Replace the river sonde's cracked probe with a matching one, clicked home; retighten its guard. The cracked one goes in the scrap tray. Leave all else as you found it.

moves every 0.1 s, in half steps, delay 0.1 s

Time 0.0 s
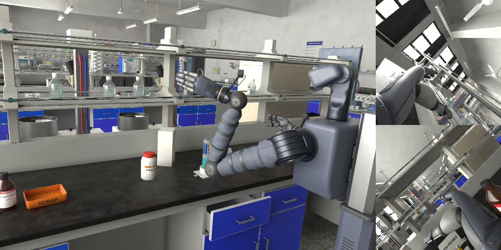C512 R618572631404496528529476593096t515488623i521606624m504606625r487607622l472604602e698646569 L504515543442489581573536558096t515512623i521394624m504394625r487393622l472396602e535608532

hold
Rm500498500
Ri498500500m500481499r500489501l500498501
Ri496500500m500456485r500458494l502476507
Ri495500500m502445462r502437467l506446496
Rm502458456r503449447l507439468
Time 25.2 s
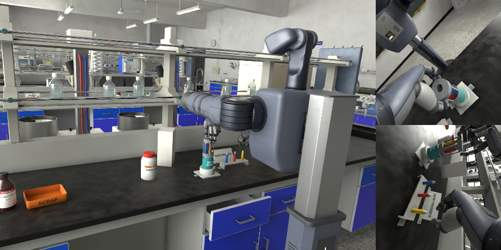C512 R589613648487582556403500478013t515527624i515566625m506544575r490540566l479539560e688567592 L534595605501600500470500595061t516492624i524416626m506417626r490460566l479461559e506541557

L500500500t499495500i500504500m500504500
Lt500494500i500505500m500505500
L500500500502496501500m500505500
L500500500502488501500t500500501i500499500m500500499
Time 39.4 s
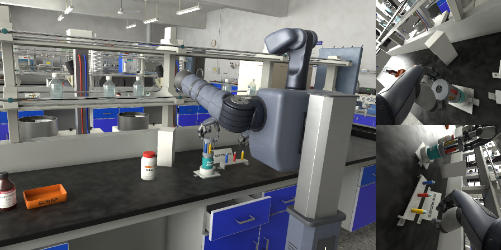C512 R589613648487582556403500478013t515527624i515566625m506544575r490540566l479539560e688567592 L533595605500600500598500479052t514488624i524421625m506421625r490459557l479459552e501519550

L501500498497448501500t503468493i499517497m499515496
L500500500498474499500t503461490i498521496m500518495
Lt503462490i498520496m500517495r500500499l500499500
L501500498t502465491i498519496m500516495r500500499
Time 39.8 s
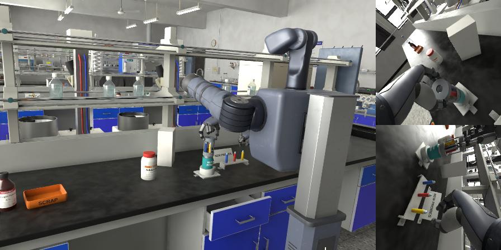C512 R589613648487582556403500478013t515527624i515566625m506544575r490540566l479539560e688567592 L533594605500600500598500521050t516487624i524422625m506422625r490457557l478459551e507522555

Lt502468493i498517497m500514496
L500496500500502500500t501474495i499514498m500511497l500500499
L498480499500504500500t501479496i499511498m500509498
L497462498500510500500t500483498i499509499m500507499
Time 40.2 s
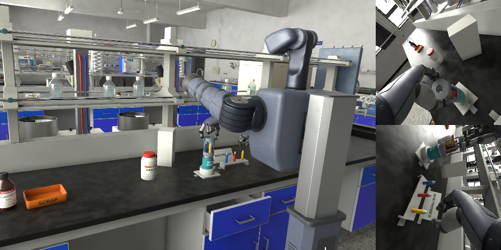C512 R589613648487582556403500478013t515527624i515566625m506544575r490540566l479539560e688567592 L534594605500600500598500521051t516487624i524422625m506422625r490457556l478458551e507522555

L498440496500522500500t500486498i499508499m500506499e489458481
L499426497500532500500t500483498i499509499m500507499e486448474
L501420498500536500500t501478497i499511499m500509498e485446469
L493426496500536500500t502471495i498515498m500513497e481448464
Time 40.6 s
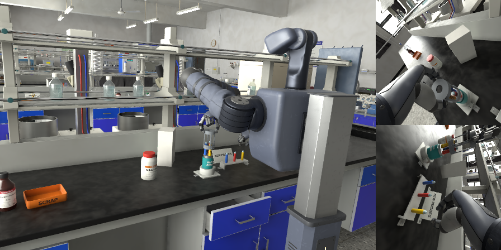C512 R589613648487582556403500478013t515527624i515566625m506544575r490540566l479539560e688566592 L533582604500600500600500506051t515488624i524421625m506422625r490457556l478458550e505514551

L477444485500536500500t503469493i498516497m500514496e471444450
L456466469500536500500t503470494e450456437
L440484454500536500500t502472494e429478425
L429496447500536500500t502472495i498515498m499513497e417496415
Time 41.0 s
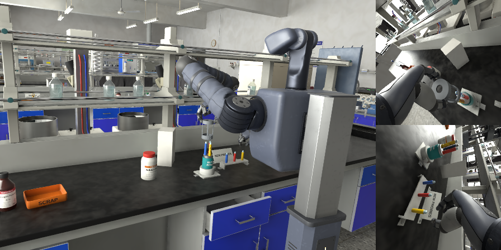C512 R589613648487582556403500478013t515527624i515566625m506544575r490540566l479539560e688567592 L529570601500600500598500479051t515487624i524421625m507422625r490457556l478458550e498504541

L426500445500538500500t502473495i498514498m500512497e417506408
L425502447500538500500t502475495i499513498m500511497e417524401
L428504449500536500500t502476496m500510498
L434510450498536499500t502477496i499512498
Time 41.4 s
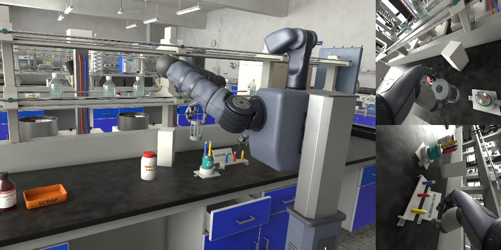C512 R589613648487582556403500477013t515527624i515566625m506544575r490540566l479539560e688567592 L513570590500600500588500453051t515488624i524421626m506422625r490457556l478458550e479505521

L443520456500536500500
L450534463500536500500
L460550469500536500500
L469566478500538500500t502475496i498514498m500512497
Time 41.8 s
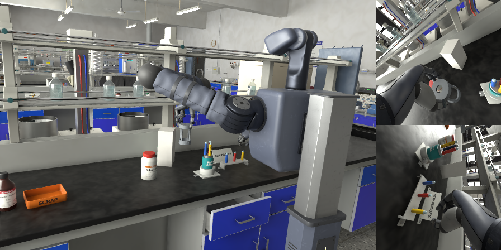C512 R589613648487582556403500478013t515527624i515566625m506544575r490540566l479539560e688567592 L500574581500600500572500431051t515487624i524421626m506422625r490457556l478458550e467515501

L478580486500538500500t502474495e483548453
L487592491500536500500e487544468
L496600495500536500500
L498604499500534500500
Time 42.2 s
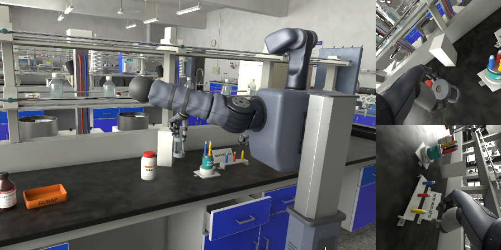C512 R589613648487582556403500478013t515527624i515566625m506544575r490540566l479539560e688566592 L495591577500600500550500413051t515487624i523421626m506422625r490457556l478458550e462525490

L500604500500534500500e493554496
L500594500502530501500e495552497
L500572500503520499500e497534501
L500550500501512498500
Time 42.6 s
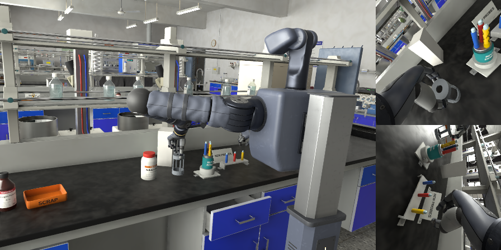C512 R589613648487582556403500478013t515527624i515566625m506544575r490540566l479539560e688567592 L495613577499600500527500404051t515487624i523421626m506422625r490457556l478458550e461536489

L500534500
L500522500500502500500t501483498i499509499m500508498
L502510501t500496500i500502500m500502500
L500502500t500501500i500499500m500499500
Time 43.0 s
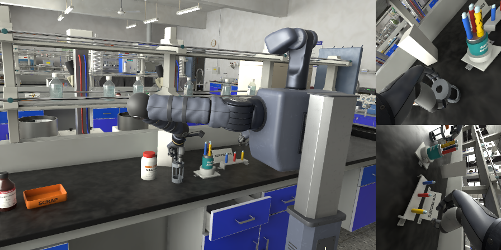C512 R589613648487582556403500478013t515527624i515566625m506544575r490540566l479539560e688566592 L494621577500600500521500402051t515487624i523421626m506422625r490457556l478458550e461539490

Lt500502500i500497500m500497500
Lt500503500i500496500m500496500
Lt500504500i500495500m500494500r500500501l500500501
Lt500508500i500491500m500491500r500501502l501501503
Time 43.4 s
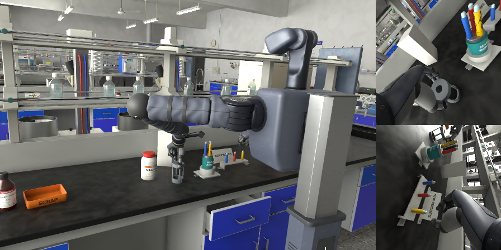C512 R589613648487582556403500478013t515527624i515566625m506544575r490540566l479539560e688567592 L495622577500600500521500402057t515490624i523418626m506419625r490457556l478458550e461539490

Lt500506500i500493500r500502506l501503504
Lt500503500r500501504l501501504
Ll500501502
Lr500500502l500500502
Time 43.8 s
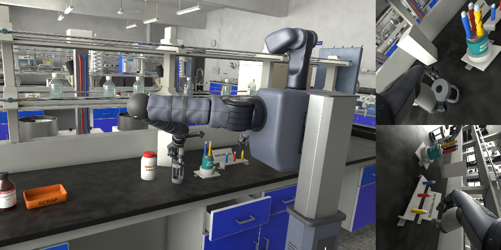C512 R589613648487582556403500478013t515527624i515566625m506544575r490540566l479539560e688566592 L494622577500600500521500402072t515497624i523410626m506410625r490459561l478461554e461539490

hold
Lr500500502l501500502
Lr500500502
Lr500500502l501500502
Lr500500502
Ll500500502
Lr500501501
Lr500501501
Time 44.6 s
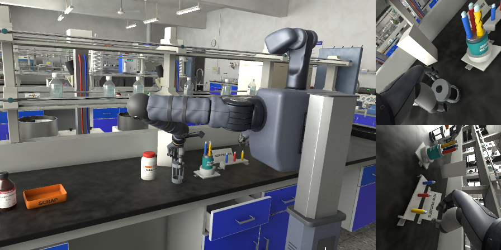C512 R589613648487582556403500478013t515527624i515566625m506544575r490540566l479539560e688566592 L494621577500600500521500402072t515497624i523410626m506410625r490459566l478461559e461539490

hold
L500498500
L500492500
L500482500
L500470500
L501456498
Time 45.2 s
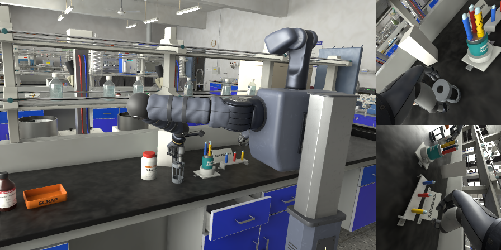C512 R589613648487582556403500478013t515527624i515566625m506544575r490540566l479539560e688566592 L494620577500600500521500402072t515497624i523410626m506410625r490460566l478461559e461539490

L501450498
L500458500
L500472500
L502486501
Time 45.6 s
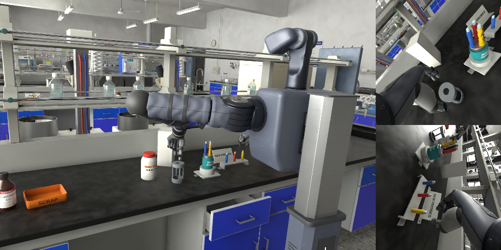C512 R589613648487582556403500478013t515527624i515566625m506544575r490540566l479539560e688566592 L494610577500600500521500402072t515497624i523410626m506410625r490460566l478461559e461536486

hold
L500498500
hold
hold
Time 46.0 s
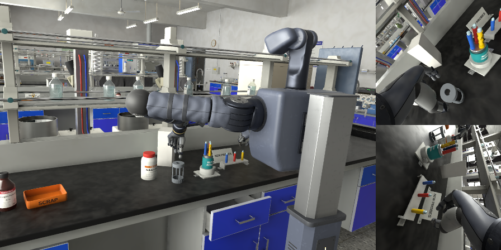C512 R589613648487582556403500478013t515527624i515566625m506544575r490540566l479539560e688566592 L495608577500600500521500402072t515497624i523410626m506410625r490460566l478461559e461536486

hold
Lt500501500i499499500m500502500
Lt500504500i497494500m499516495
Lt500510500i494489500m499535479
Lt500513499i493487498m500542458
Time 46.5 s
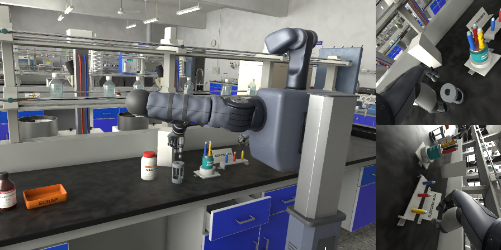C512 R589613648487582556403500478013t515527624i515566625m506544575r490540566l479539560e688566592 L495608577500600500521500402071t515499624i522406626m506420622r490460566l478461559e461536486

Lt501511499i495491498m501528456
Lt500506499m501511471
hold
hold
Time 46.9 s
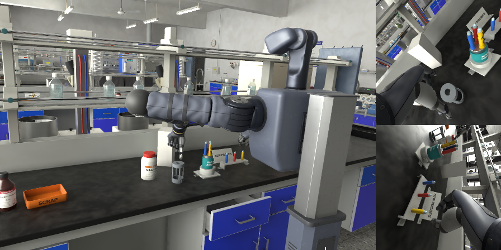C512 R589613648487582556403500478013t515527624i515566625m506544575r490540566l479539560e688566592 L495608577500600500521500402071t515512623i516396624m506456576r490460566l478461559e461536486

hold
hold
R502512497 L507494504501506503500t500487501i499508501
R503526495 L515486507501512506500t500483501i499512501
R502534497 L524478511502518508500t500484501i500512501e502482516
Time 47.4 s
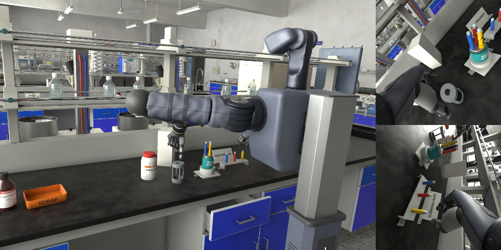C512 R589614647487582556403500478013t515527624i515566625m506544575r490540566l479539560e688567592 L495608577499600500520500402068t515510623i515397625m506456575r490460566l478461559e461535486

R500532500 L529474514502524508500t500487500i500507499
R499532502 L532472516502528508500t500486500i500509499
R501532503 L534472517502530511500t500487500i500511500
R501530503 L536470518502530511500t500489500i500512500
